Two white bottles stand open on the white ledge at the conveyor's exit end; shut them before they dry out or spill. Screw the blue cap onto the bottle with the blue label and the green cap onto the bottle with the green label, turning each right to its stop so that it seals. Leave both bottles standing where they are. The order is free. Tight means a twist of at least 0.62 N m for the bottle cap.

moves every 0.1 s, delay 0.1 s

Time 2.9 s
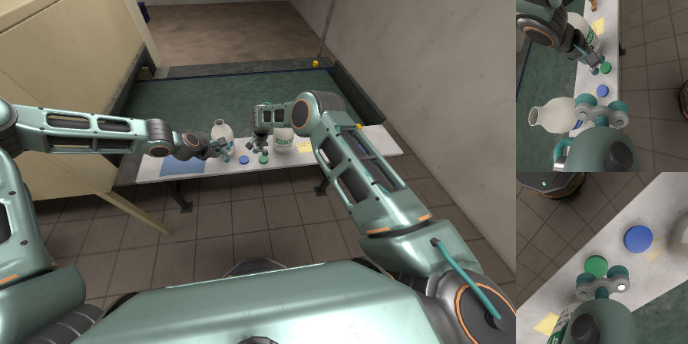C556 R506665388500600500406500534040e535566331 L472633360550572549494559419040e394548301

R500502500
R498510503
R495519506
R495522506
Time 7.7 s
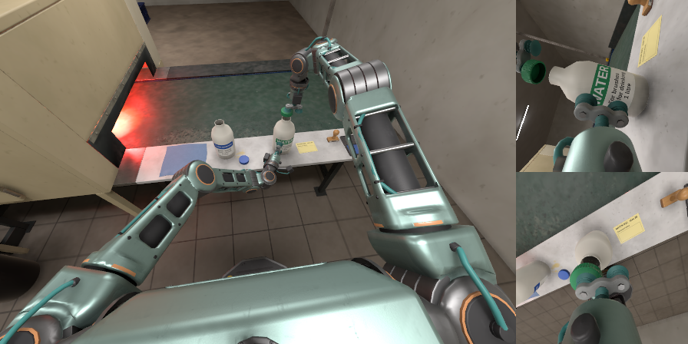C556 R540619407500600500600500491000e553554332 L527659390535500594500600500040e459607312

L500500500
hold
hold
R502506502
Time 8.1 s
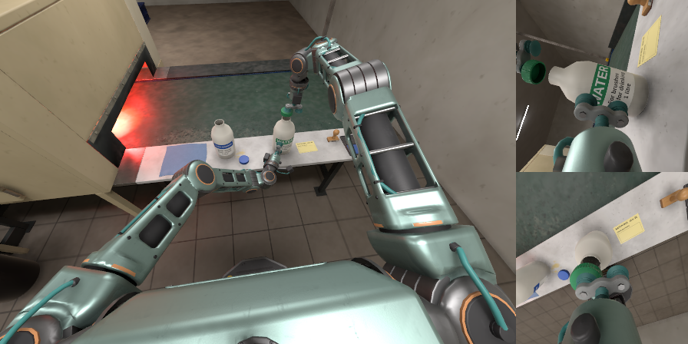C556 R540619407500600500600500491000e553554332 L527659390535500594500600500040e459607312

R503512505
R503515504
R502512502
R501508500
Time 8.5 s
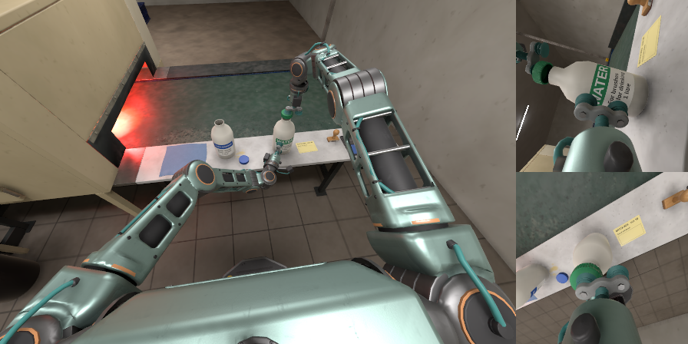C557 R541624408500600500600500491000e554558333 L527659390535500594500600500040e459607312

R500503500
hold
hold
hold
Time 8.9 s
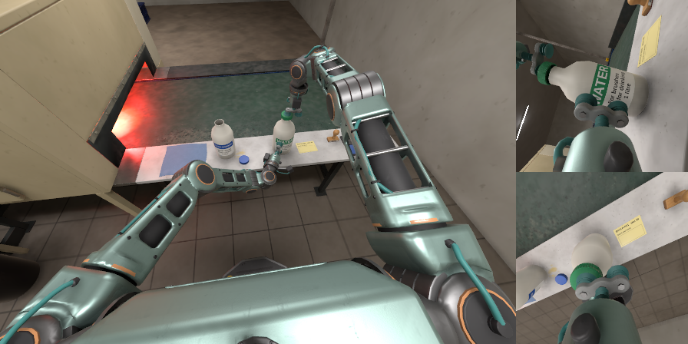C556 R541625409500600500600500491000e554559334 L527659390535500594500600500040e459607312

R500501499
R499501499
R499502500
R500503500
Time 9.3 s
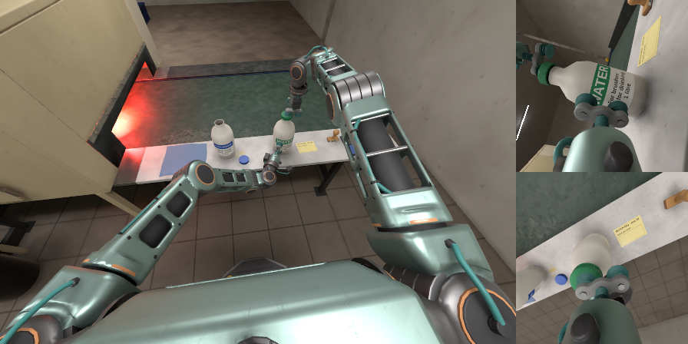C556 R541625409500600500600500491000e554559334 L527659390535500594500600500040e459607312

R500503500
R500503499
R500504499
R500505499
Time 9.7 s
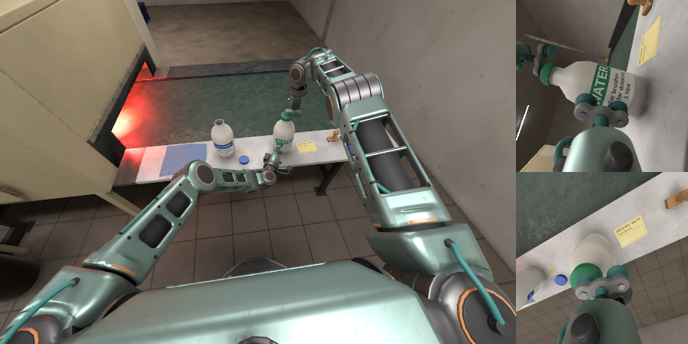C556 R541627409500600500600500491000e554560334 L527659390535500594500600500040e459607312

R500505500
R500505500
hold
R500500500
